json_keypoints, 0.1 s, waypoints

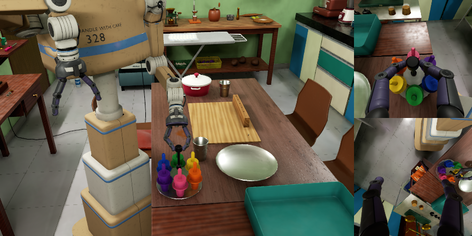R 309 -270 462, 0 0 -100, 0 100 0, 126, tips 0 -74 146, 0 74 147. L 405 68 183, 61 -49 -62, -63 -78 0, 23, tips 0 20 145, 0 -20 146. Base. Camera 1178 -628 882, -65 59 -48, 68 74 -2
{"right": {"points": [309.5, -269.7, 582.3, 309.1, -342.6, 462.2, 309.3, -196.5, 462.4], "thumb": [0.0, -74.4, 146.1], "index": [0.0, 73.6, 146.7]}, "left": {"points": [332.2, 127.8, 257.5, 391.4, 51.7, 182.9, 418.5, 85.2, 182.7], "thumb": [0.0, 19.6, 145.5], "index": [0.0, -20.1, 146.1]}, "base": [0.0, 0.0, 0.000]}

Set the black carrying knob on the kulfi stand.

{"right": {"points": [309.5, -269.2, 582.3, 309.3, -342.3, 462.3, 309.4, -196.2, 462.4]}, "left": {"points": [333.2, 126.0, 237.4, 397.4, 55.9, 162.8, 415.4, 78.4, 162.7], "thumb": [0.0, 7.1, 141.0], "index": [0.0, -1.4, 139.0]}, "base": [0.5, 0.4, -0.001]}
